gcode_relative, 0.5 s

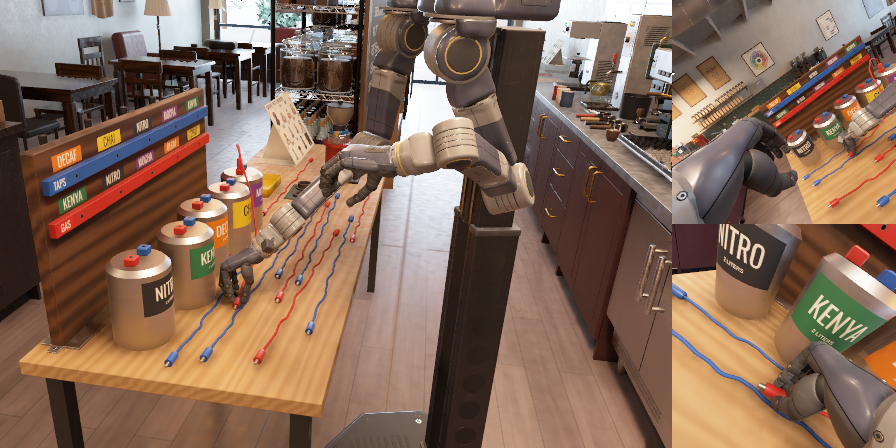R 500 -18 22, 9 14 -99, 98 -20 7, 11, tips 13 24 125, 21 49 125, 4 51 126, -12 48 122, -28 49 110. L 283 270 395, 38 -30 -88, -78 41 -48, 26, tips 15 -26 125, 21 -67 125, 4 -68 125, -12 -68 121, -28 -70 109. Base. Camera 434 1249 734, -13 -92 -37, -99 13 4

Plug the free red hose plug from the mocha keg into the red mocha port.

T1 G91 G1 X17.4 Y-3.8 Z1.8 A0.0 B0.0 C0.0 S0.0
T2 G91 G1 X-0.2 Y-0.1 Z0.0 A0.0 B0.0 C0.0 S26.7
